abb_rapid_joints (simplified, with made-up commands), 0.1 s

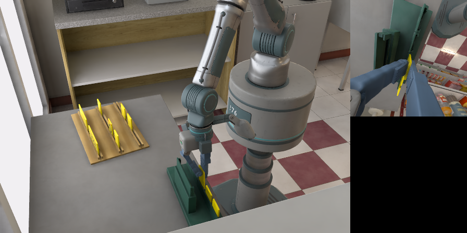R joints -26 38 107 13 31 -62, 509 265 100, 1 13 -99, -98 22 2, 3. Torso joints 250. Camera 952 897 862, -39 -71 -58, -87 49 -1
MoveAbsJ [-26.0,37.8,107.4,12.7,31.3,-62.2], v10, fine, tool0;
g_MoveTo 3.2;
Set_torso [249.7];

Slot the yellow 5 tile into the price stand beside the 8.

MoveAbsJ [-27.7,39.1,105.4,6.4,33.4,-55.0], v300, fine, tool0;
g_MoveTo 0.0;
